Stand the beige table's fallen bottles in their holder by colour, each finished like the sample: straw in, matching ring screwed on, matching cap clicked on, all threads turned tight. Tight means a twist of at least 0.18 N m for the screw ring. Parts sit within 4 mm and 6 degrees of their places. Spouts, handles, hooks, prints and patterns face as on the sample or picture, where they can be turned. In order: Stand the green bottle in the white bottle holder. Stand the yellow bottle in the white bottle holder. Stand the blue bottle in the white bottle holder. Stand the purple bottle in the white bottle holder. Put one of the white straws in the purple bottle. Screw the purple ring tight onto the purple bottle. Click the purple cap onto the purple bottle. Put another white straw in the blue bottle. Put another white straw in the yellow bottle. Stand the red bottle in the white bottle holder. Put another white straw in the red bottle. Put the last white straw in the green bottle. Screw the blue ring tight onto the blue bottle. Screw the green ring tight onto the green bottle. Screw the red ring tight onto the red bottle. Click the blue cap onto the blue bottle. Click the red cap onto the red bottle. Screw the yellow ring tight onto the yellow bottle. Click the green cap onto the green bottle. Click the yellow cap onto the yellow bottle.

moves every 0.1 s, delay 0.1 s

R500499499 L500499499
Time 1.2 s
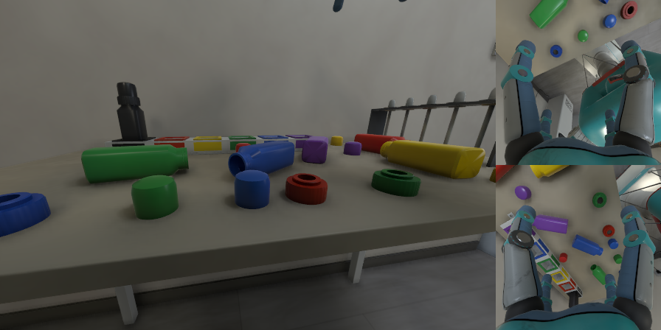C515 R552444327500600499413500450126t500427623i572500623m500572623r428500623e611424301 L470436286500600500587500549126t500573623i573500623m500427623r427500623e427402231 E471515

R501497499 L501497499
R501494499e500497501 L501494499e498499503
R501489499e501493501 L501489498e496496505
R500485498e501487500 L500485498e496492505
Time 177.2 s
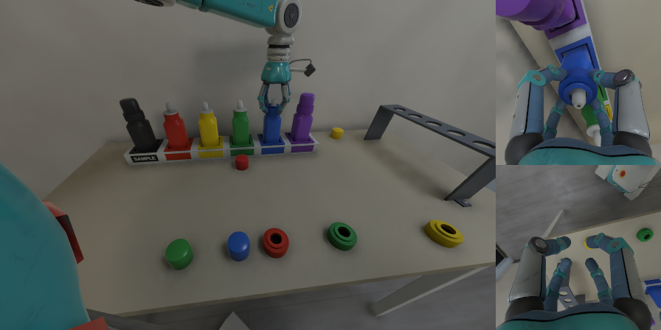C538 R610519263499600500440500580033t500477623i523500623m500523623r477500623e629465193 L522540381502600500535499407044t500528623i529500623m500470623r471500623e463473339 E538538

L499500499501526499500
L499500500500519499500i456499469m499546468r545499468
L499500500500517500500i456499469m499546468r545499468
L500500500500516500500i456499469m499546468r545499468
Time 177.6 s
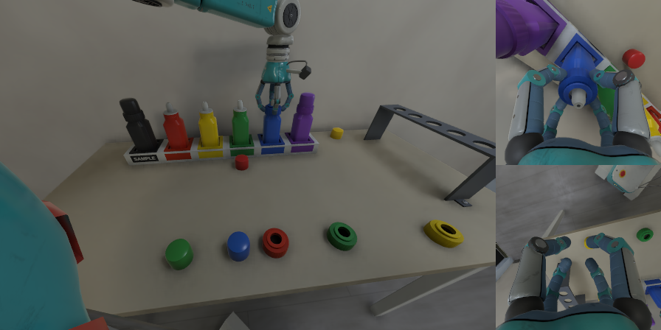C538 R610519263499600500440500580033t500477623i523500623m500523623r477500623e629465193 L522540381502600500500500400044t500528623i529500623m500470623r471500623e463473339 E538538

L500500500500516500500i456499469m499546468r545499468
L499500500500516500500i456499469m499546468r545499468
L499500500501517499500i456499469m499546468r545499468
L499500500501517499500i456499469m499546468r545499468
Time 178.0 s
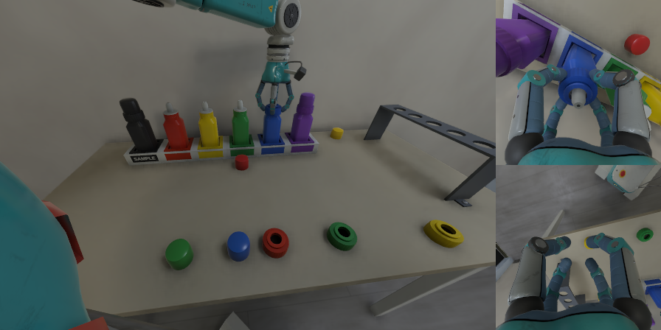C538 R610519263499600500440500580033t500477623i523500623m500523623r477500623e629465193 L522540381502600500476500403044t500528623i529500623m500470623r471500623e463473339 E538538

L499500500500516500500i456499469m499546468r545499468
L500499500500499500500i456499469m499546468r545499468
Li456499469m499546468r544499468
Li456499469m499546468r545499468
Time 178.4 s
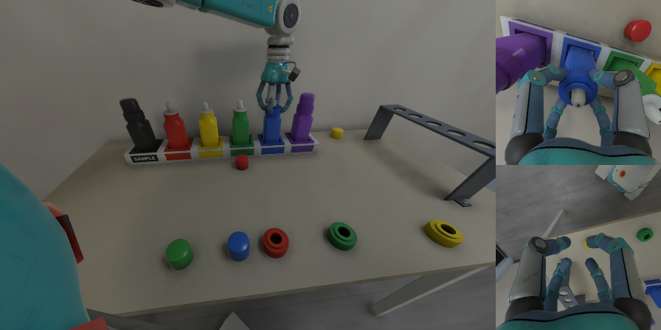C538 R610519263499600500440500580033t500477623i523500623m500523623r477500623e629465193 L522540381502600500463501407044t500528623i529500623m500470623r471500623e463473339 E538538

L499499499i456499469m499546468r545499468
Li456499469m498546468r545499468
Li456499469m498546468r545499468
Lt500470482i459499473m498543472r542499472
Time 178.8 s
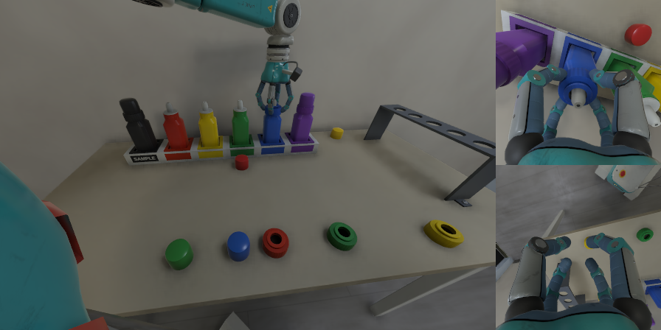C538 R610519263499600500440500580033t500477623i523500623m500523623r477500623e629465193 L522540381502600501465501406044t500528623i529500623m500470623r471500623e463473339 E538538

R502498494 Lt500485494i479499491m499522491r522499491
R505498488 Lt500501500i500500501m500500501r500500501
R506498485 L499492499t500502500i501500500m500499500r499500500
R505498485500500499500 L499482499t500503500i502500500m500497500r498500500
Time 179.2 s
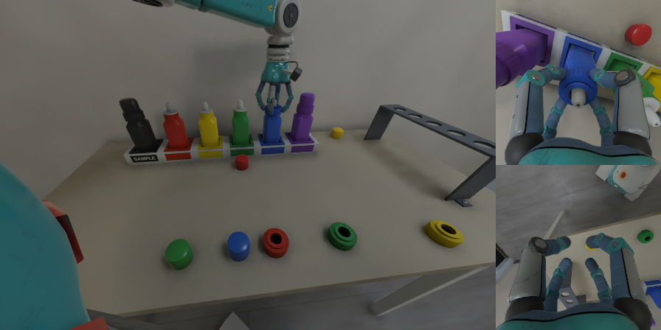C538 R612519259499600500440500580033t500477623i523500623m500523623r477500623e629465189 L522539381502600501465501406048t500530623i531500624m500468624r469500624e462473340 E538538

R503498490 L500467500500499500500t500503499i503500499m500497499r497500499
R501498495 L500454499500497500500t500501500i502500500m500499500r499500500
L502454492500486500500t500507500i508500500m500494500r492500500
L505463482499472500500i507500500r493500500
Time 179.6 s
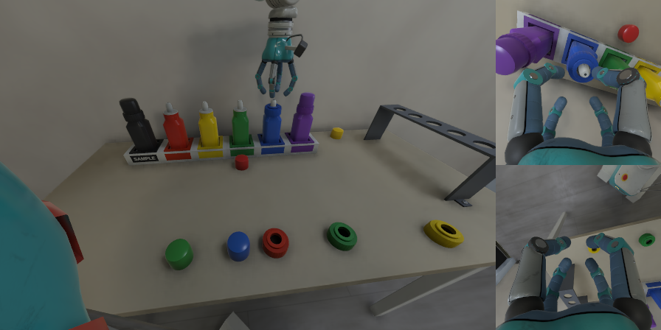C538 R613519257500600500440500580033t500477623i523500623m500523623r477500623e630464187 L522525380502600501469501405053t500532622i533500623m500466623r467500623e461467340 E538538

L510483467499462500500
L514504453500459500500t500503500
L516519445500458501500i501500500r499500500
L517525444500458500500m500499500
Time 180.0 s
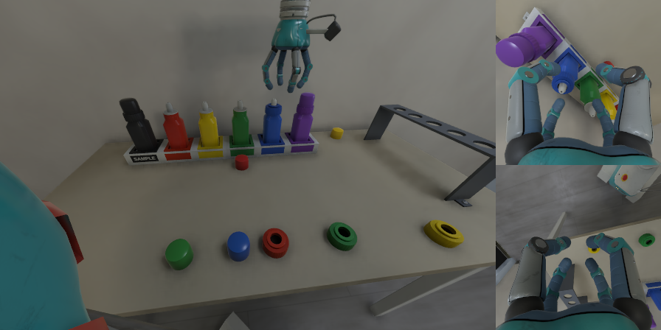C538 R613519257500600500440500580033t500477623i523500623m500523623r477500623e630464187 L528521364502600501524500403064t500539623i539500623m500462623r461500623e458462341 E538538

L518527443499459500500
L518527443499460500500
L518527444500460500500
L517527444500460500500
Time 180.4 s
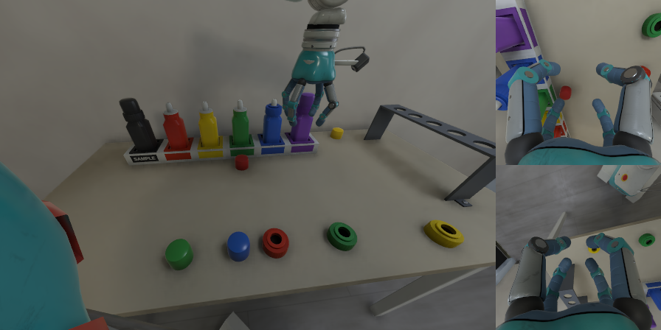C538 R613519257500600500440500580033t500477623i523500623m500523623r477500623e630464187 L537535337501600500580500439065t500539623i539500623m500461623r461500623e464469339 E538538

L517527444500460500500
L518527444500460500500
L517528444500461500500
L516529447500463500500
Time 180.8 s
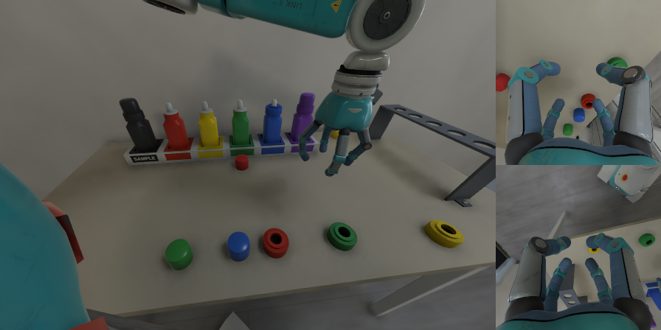C538 R613519257500600500440500580033t500477623i523500623m500523623r477500623e630464187 L543546315500600500599500487065t500539623i539500623m500461623r461500623e473476335 E538538

L515531453500467500500
L512532462501473500500
L507528474501481500500
L503521487500490499500
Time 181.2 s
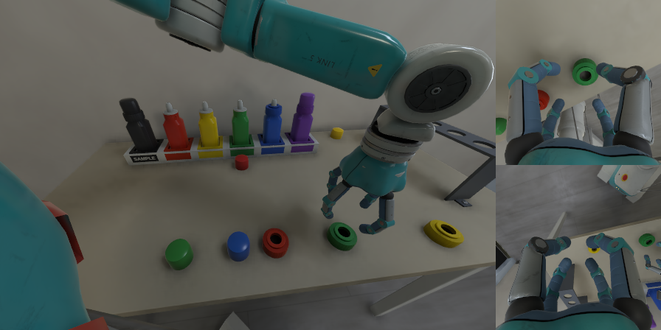C538 R613519257500600500440500580033t500477623i523500623m500523623r477500623e630464187 L550561296500600500594500533065t500539623i539500623m500461623r461500623e485489324 E538538

L501513495
L500505499500499500500
hold
hold
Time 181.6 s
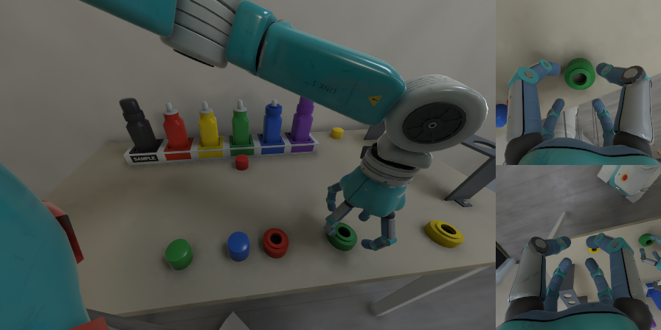C538 R613519257500600500440500580033t500477623i523500623m500523623r477500623e630464187 L550565295500600500593500537065t500539623i539500623m500461623r461500623e486491323 E538538

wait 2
L501508499
L502518498
L501521498
L500517499
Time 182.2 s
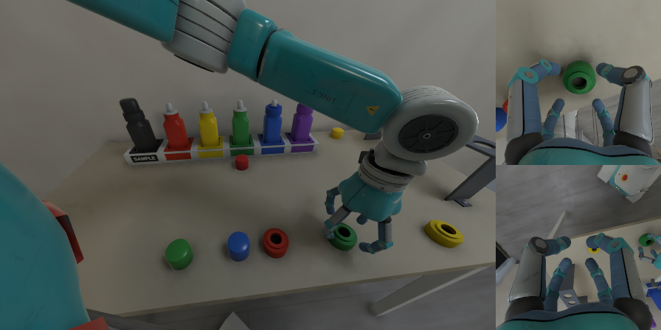C538 R613519257500600500440500580033t500477623i523500623m500523623r477500623e630464187 L550569294500600500593500537065t500539623i539500623m500461623r461500623e487493321 E538538

L499510500
hold
hold
Lt500497500i496500500m500504500r504500500
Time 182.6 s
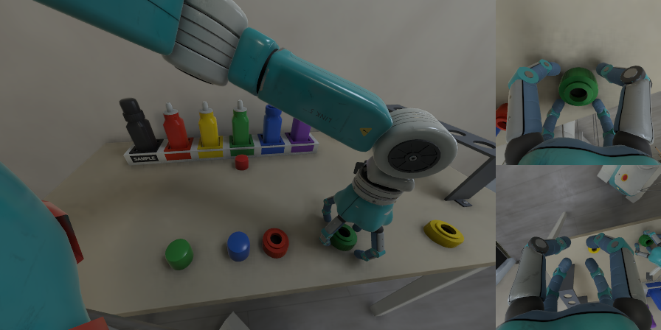C538 R613519257500600500440500580033t500477623i523500623m500523623r477500623e630464187 L551574294500600500593500537065t500539623i539500623m500461623r461500623e487496320 E538538

Lt500489500i488500500m500512500r512500500
Lt500489500
Li492500500m500508500r508500500
Lt500497499i494500498m500506498r506500498
L500499499t500491497i486500495m500515495r514500495
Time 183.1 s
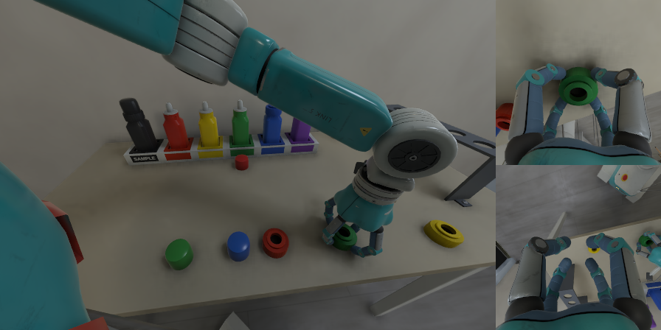C538 R613519257500600500440500580033t500477623i523500623m500523623r477500623e630464187 L551574294500600500593500537048t500531623i530500623m500469623r469500623e487496320 E538538

Lt500485494i478500490m500523490r523500490
Li478500491
hold
Li479500492
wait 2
L499488500t500478490i469500484m500531484r531500484
L498476501500499500500t500474487i464500479m500537479r537500479
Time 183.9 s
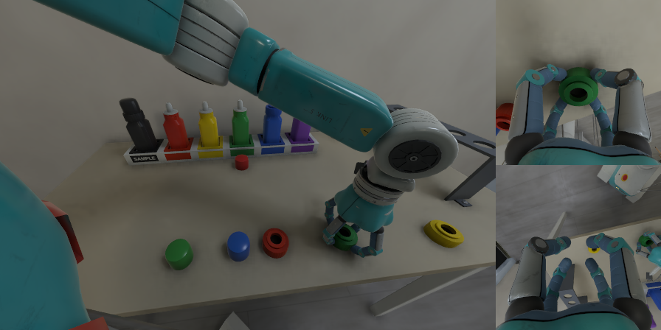C538 R613519257500600500440500580033t500477623i523500623m500523623r477500623e630464187 L551574294500600500593500537045t500529622i529500622m500471622r470500622e487496320 E538538

L493465510500491500500i463500478m500537478r537500478
L486459521500481500500
L478460533500469500500t500474487
L471465542500460500500
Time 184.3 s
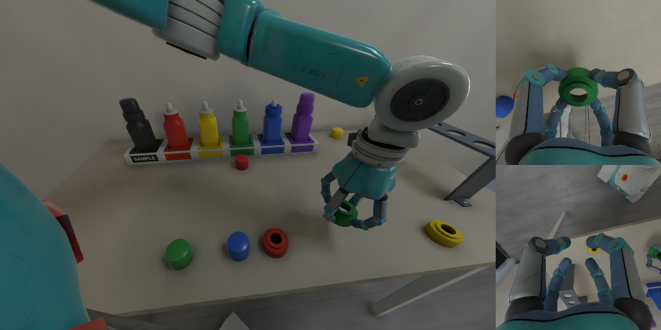C538 R613519257500600500440500580033t500477623i523500623m500523623r477500623e630464187 L545557303500600500579500561044t500529622i529500622m500471622r471500622e479487329 E538538

L467470548500455500500
L466473550500453500500
L465475551500452501500
L465476551500452501500
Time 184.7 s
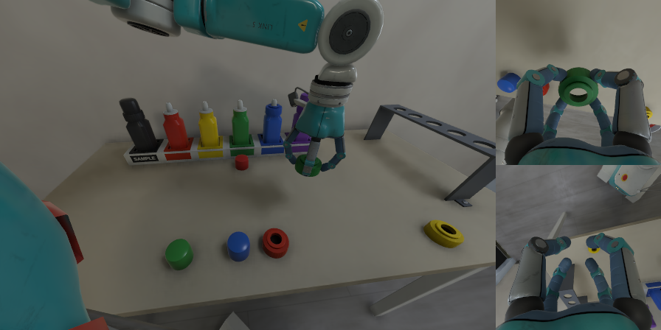C538 R613519257500600500440500580033t500477623i523500623m500523623r477500623e630464187 L532546322501600500531500595044t500529622i529500622m500471622r471500622e464482337 E538538

L466476551501452500500
L466475551501452500500
L465475551500452500500
L465475551500452501500
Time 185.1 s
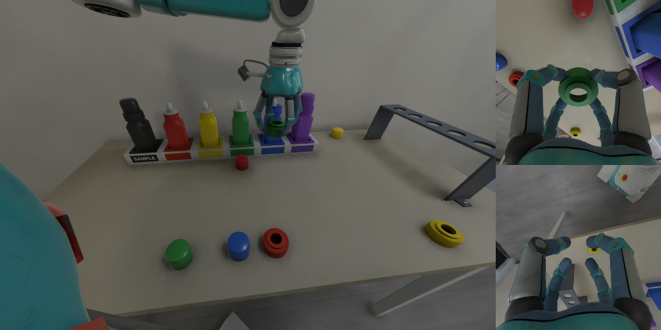C538 R613519257500600500440500580033t500477623i523500623m500523623r477500623e630464187 L518536345501600500460500591044t500529622i529500622m500471622r471500622e447476342 E538538

L466476550500452501500
L467477549501453500500
L470483545501458500500
L474491539500464500500
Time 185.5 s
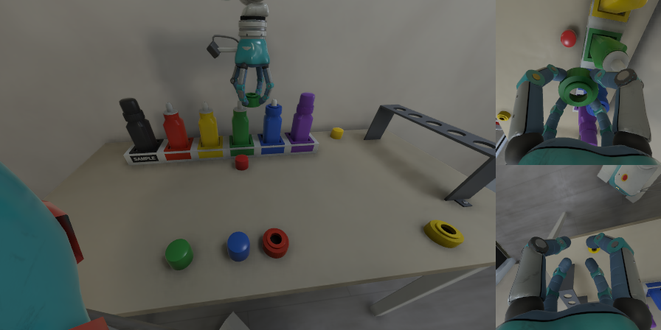C538 R613519257500600500440500580033t500477623i523500623m500523623r477500623e630464187 L501526369500600500407500536044t500529622i529500622m500471622r471500622e434469342 E538538

L482501526500475500500
L489509514501486501500
L495507505501495501500
hold
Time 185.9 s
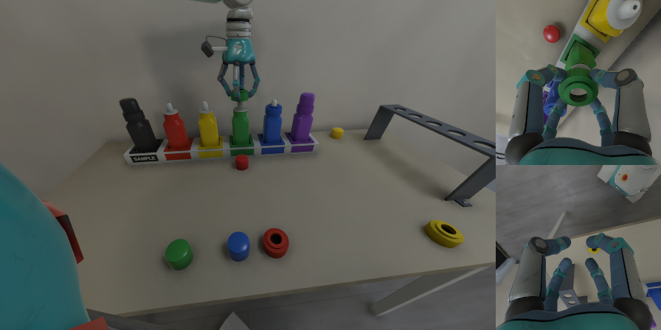C538 R613519257500600500440500580033t500477623i523500623m500523623r477500623e630464187 L496529377500600500401500511044t500529622i529500622m500471622r471500622e432470342 E538538

hold
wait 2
L501505501500500499500
L501512502501500498500
L500514501
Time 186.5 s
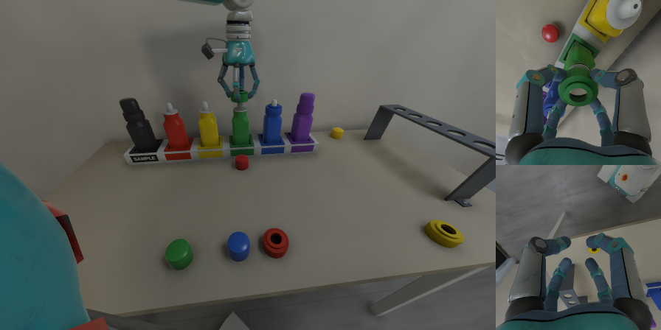C538 R613519257500600500440500580033t500477623i523500623m500523623r477500623e630464187 L496530378500600500401500512044t500529622i529500622m500471622r471500622e433471342 E538538

L499513499
L499511499
L500508499
L500504499
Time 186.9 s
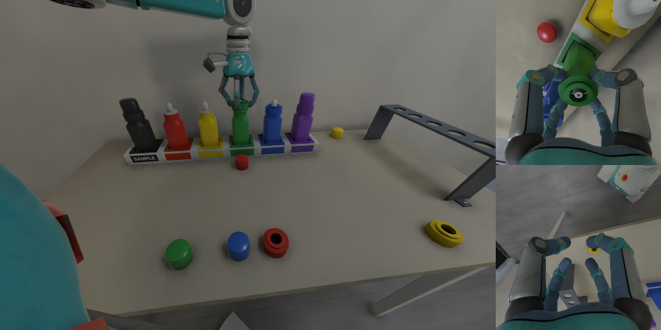C538 R613519257500600500440500580033t500477623i523500623m500523623r477500623e630464187 L496536378501600501401501512044t500529622i529500622m500471622r471500622e433474342 E538538

L499502499
hold
hold
L499498499
L499494499
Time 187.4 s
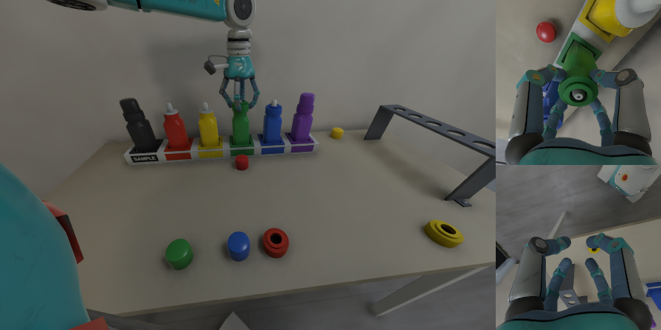C538 R613519257500600500440500580033t500477623i523500623m500523623r477500623e630464187 L497536378501600501401501512044t500529622i529500622m500471622r471500622e433474342 E538538

L499493500
L499495499
L499498499
L499501500
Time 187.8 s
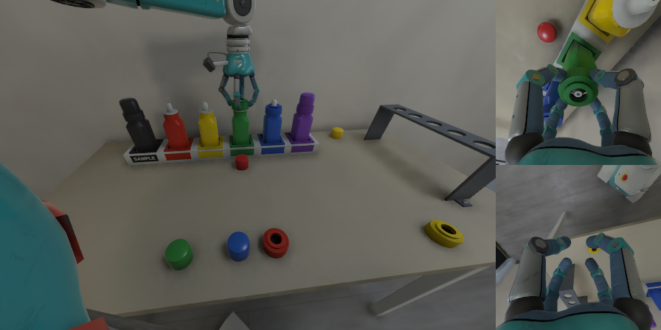C538 R613519257500600500440500580033t500477623i523500623m500523623r477500623e630464187 L496535378501600501401501512044t500529622i529500622m500471622r471500622e432473342 E538538

L499504500
L500505499
L499503499
hold
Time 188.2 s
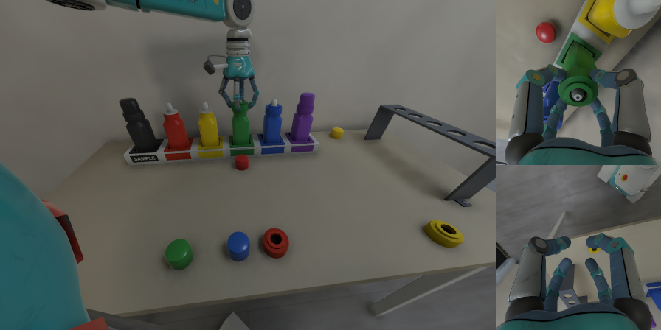C538 R613519257500600500440500580033t500477623i523500623m500523623r477500623e630464187 L496537378502600501401501512044t500529622i529500622m500471622r471500622e433474342 E538538

L499499499
hold
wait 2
L500501499t500470483i459500474m499542472r542500473
L500503499500503500500t500469482i458500472m499543470r543500471
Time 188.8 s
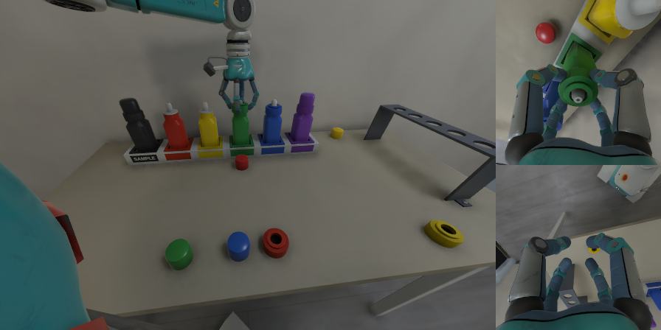C538 R613519257500600500440500580033t500477623i523500623m500523623r477500623e630464187 L496537378501600501401501512044t500529622i529500622m500471622r471500622e432474342 E538538

L499502500500522500500m499543470
L499500500500542500500m499543470
L499499500500551500500m499543470
L500499499500552500500m499543470
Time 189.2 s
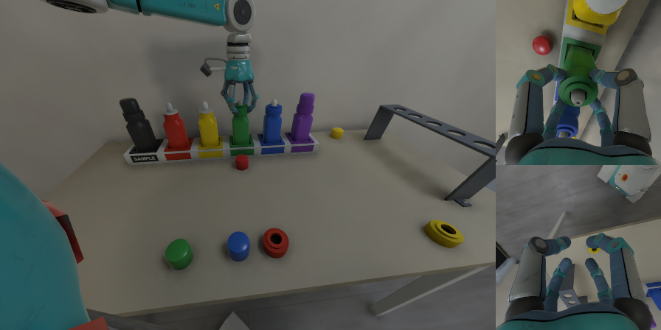C538 R613519257500600500440500580033t500477623i523500623m500523623r477500623e630464187 L496539378501600500419501559044t500528622i529500622m500471622r471500622e433475342 E538538

L500499499501553500500
L499499499501553500500
L499499500500553500500
L499499500500553500500
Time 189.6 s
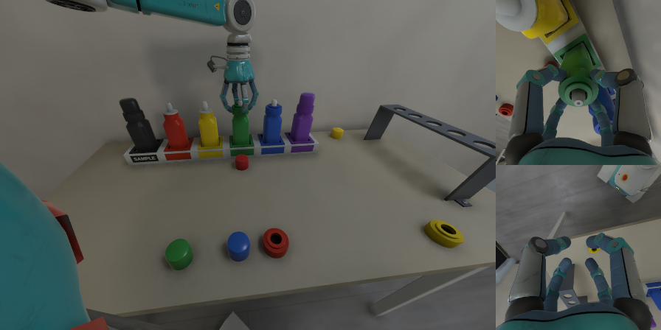C538 R613519257500600500440500580033t500477623i523500623m500523623r477500623e630464187 L496539378501600501475500597044t500528622i529500622m500471622r471500622e433474342 E538538

L500499499501553500500
L499499499501553500500
L499499500500553500500
L499499500500553500500
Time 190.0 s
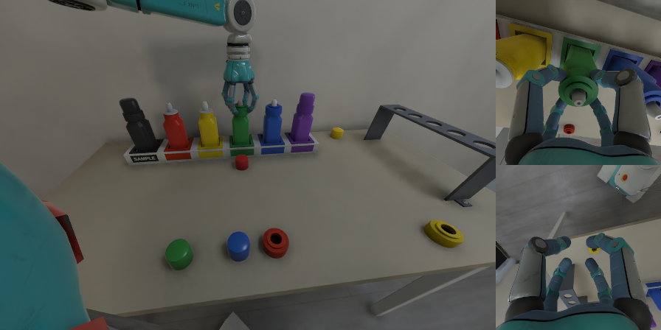C538 R613519257500600500440500580033t500477623i523500623m500523623r477500623e630464187 L496539378501600500560499580044t500528622i529500622m500471622r471500622e433474342 E538538

L500499499501553500500
L499499499501553500500
L499499500500553500500
L499499500500553500500
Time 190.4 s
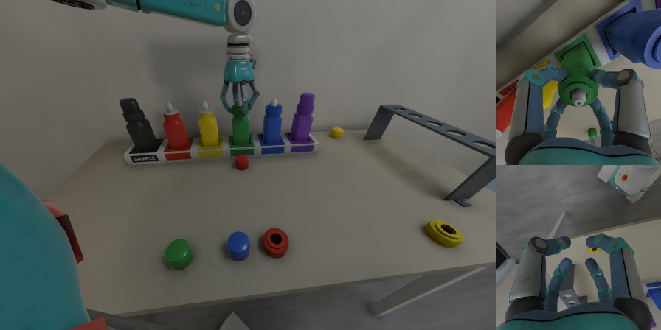C538 R613519257500600500440500580033t500477623i523500623m500523623r477500623e630464187 L496539378501600501597499524044t500528622i529500622m500471622r471500622e433474342 E538538

L500499499500553500500
L500499499500553500500
L500499499500553500500
L499499499500553500500
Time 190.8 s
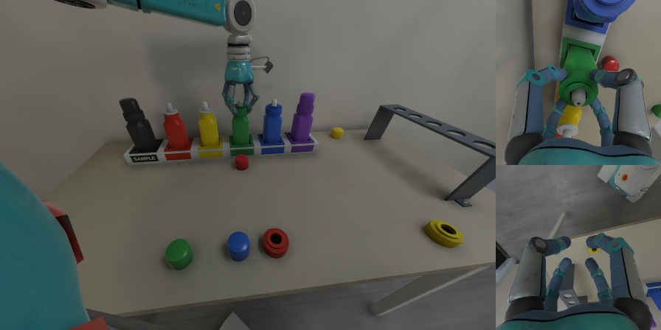C538 R613519257500600500440500580033t500477623i523500623m500523623r477500623e630464187 L496539378501600500585499447044t500528622i529500622m500471622r471500622e433473342 E538538

L499499499500553500500
L499499500500553500500
L499499500500553500500
L499499499500553500500
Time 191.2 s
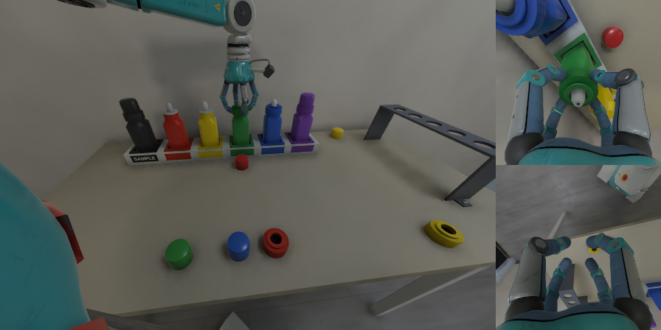C538 R613519257500600500440500580033t500477623i523500623m500523623r477500623e630464187 L496539378501600500522500402044t500528622i529500622m500471622r471500622e433473342 E538538

L499499499500553500500
L499499499500552500500
L500499500500552500500
L500499500500550500500t500475487i466500481m499535480r535500480
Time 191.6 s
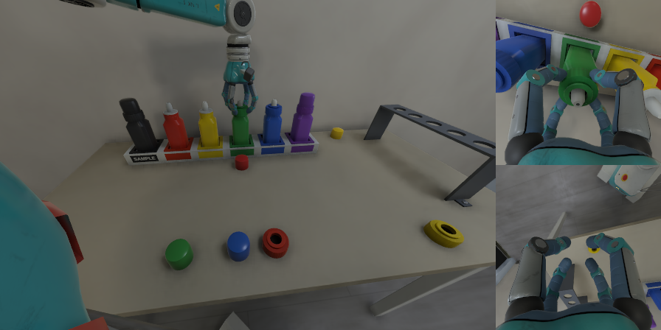C538 R613519257500600500440500580033t500477623i523500623m500523623r477500623e630464187 L496539378501600500439501421044t500528622i529500622m500471622r471500622e433473342 E538538

L499499499500533500500t500491497i487500496m500514496r513500496
L499498499501509500500t500501500i501500500m500499500r499500500
L499498499500481500500t500502500i502500500m500498500r498500500e499496500
L499499500500460500500t500503500i503500500m500497500r497500500
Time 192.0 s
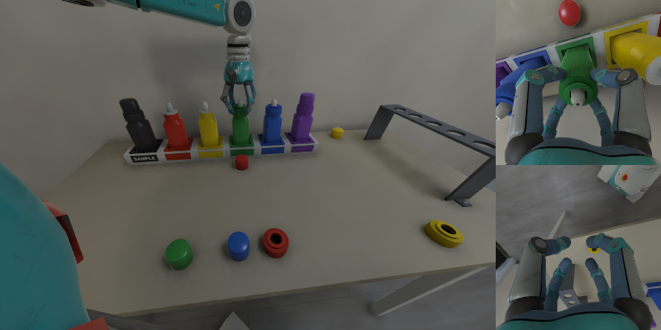C538 R613519257500600500440500580033t500477623i523500623m500523623r477500623e630464187 L496539378501600501422502437048t500530622i530500622m500469623r469500623e433473342 E538538

L500499500500450500500
L500498499500448500500t500502500
L500498499500449500500
L500498499500449499500t500499500
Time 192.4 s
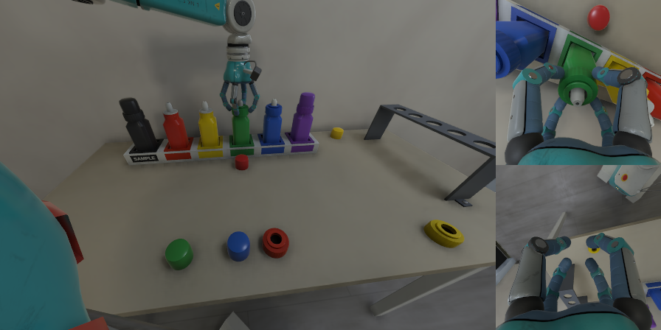C538 R613519257500600500440500580033t500477623i523500623m500523623r477500623e630464187 L496539378501600501493501400053t500533622i533500622m500467623r467500623e433472342 E538538

L499498499500448499500t500499500
L499498500500448500500t500501500i502500500m500498500r498500500
L499499500499448500500
L500499499500448500500
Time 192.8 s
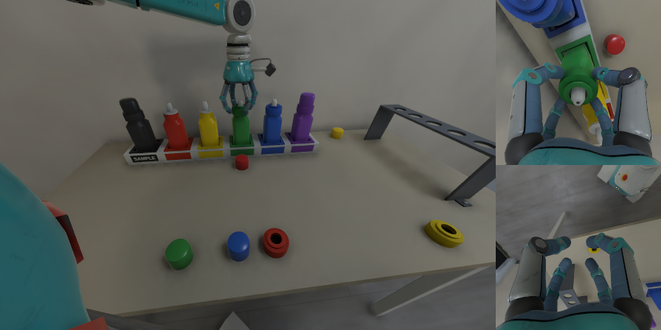C538 R613519257500600500440500580033t500477623i523500623m500523623r477500623e630464187 L496539378502600500565499424054t500534622i534500622m500466623r466500623e433472342 E538538

L500498499500449500500
L500498499500449500500t500501500
L499498499500448500500t500501501i501500501
L499498499500448500500r499500501
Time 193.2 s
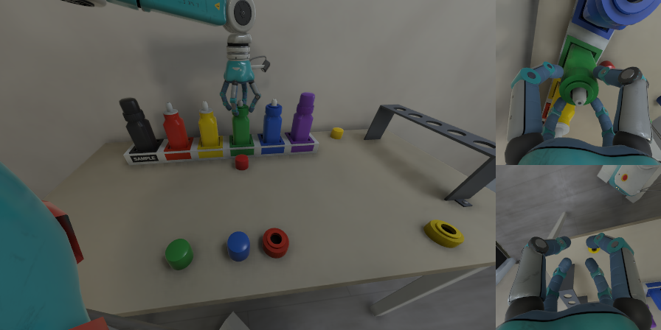C538 R613519257500600500440500580033t500477623i523500623m500523623r477500623e630464187 L496539378501600501598499481056t500534622i535500622m500465623r465500623e433473342 E538538

L499498499500448500500t500501501m500499501
L499499499500448500500
L500499499500448499500m500499500
L500498500500449499500
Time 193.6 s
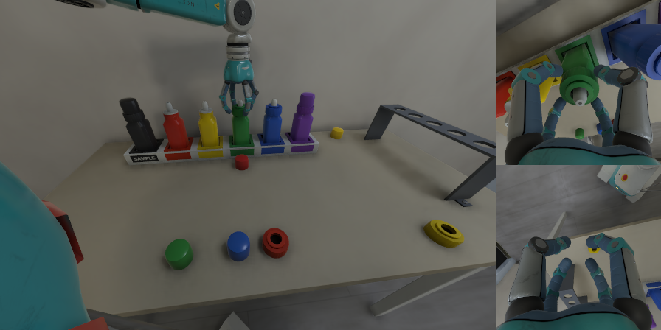C538 R613519257500600500440500580033t500477623i523500623m500523623r477500623e630464187 L496539378501600501583499556058t500535623i536500623m500464623r464500623e433473342 E538538

L499498500500449500500
L499498499500448500500
L500498499500448500500
L500498500499448500500
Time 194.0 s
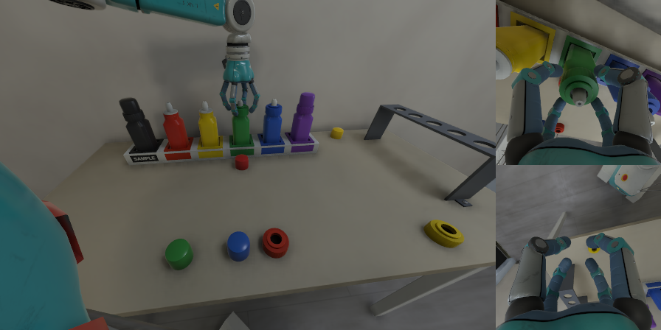C538 R613519257500600500440500580033t500477623i523500623m500523623r477500623e630464187 L496539378502600501520499598058t500536623i536500623m500464623r464500623e433474342 E538538

L500499499499449500500
L499499499500449500500
L499498499500448500500
L499498500500451500500t500496500i495500500m500504500r505500500e500497500
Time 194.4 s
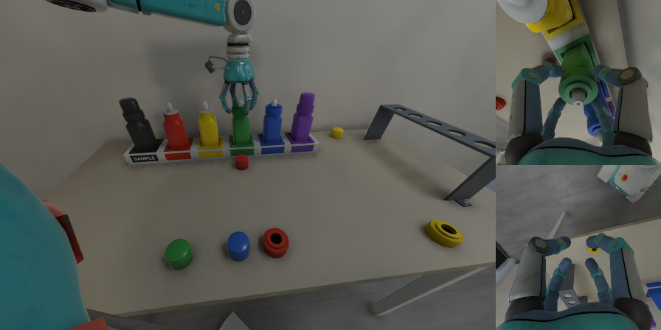C538 R613519257500600500440500580033t500477623i523500623m500523623r477500623e630464187 L496539378501600501446500584058t500536623i536500623m500464623r464500623e433474342 E538538

L500498500500469500500t500495500m500510500r506500500
L500498500500488500500t500495500i495500500
L499499499500497500500t500495500i495500500m500505500r506500500
Lt500499500i499500500m500501500r502500500
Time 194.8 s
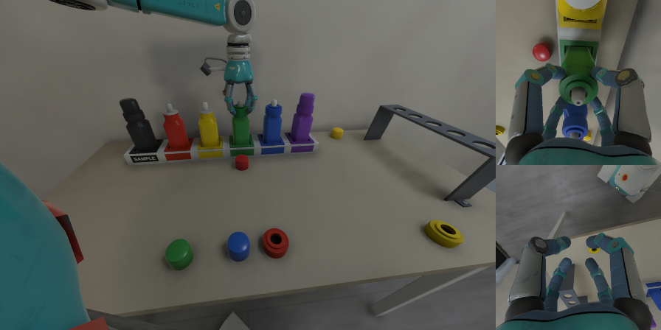C538 R613519257500600500440500580033t500477623i523500623m500523623r477500623e630464187 L496539378501600501419501558049t500532623i532500623m500470623r469500624e433474342 E538538

Lt500486495i480500492m500520492r520500492
Lt500474487i463500480m500537479r537500479
Lt500465479i454500467m500546466r546500466
Lt500467480m500545467r545500467
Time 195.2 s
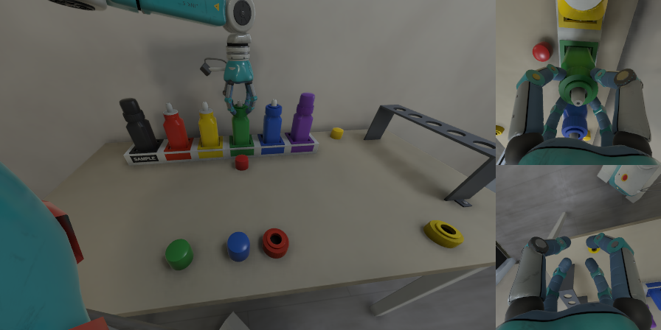C538 R613519257500600500440500580033t500477623i523500623m500523623r477500623e630464187 L496539378501600501418501558044t500529622i529500623m500471622r471500623e433474342 E538538

L500498499500510500500i456500469r544500468
L500499499500529500500
L500499499500542500500t500468481
L499500499500546500500
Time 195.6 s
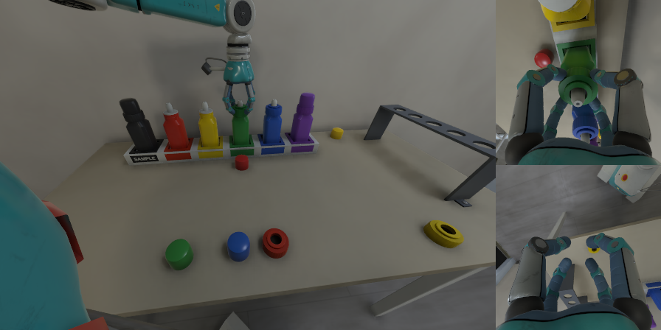C538 R613519257500600500440500580033t500477623i523500623m500523623r477500623e630464187 L496539378501600500438501578044t500529622i529500622m500471622r471500622e433474342 E538538

L499501499501547500500
L499501499501547500500
L499501500500547500500
L499501500500547500500
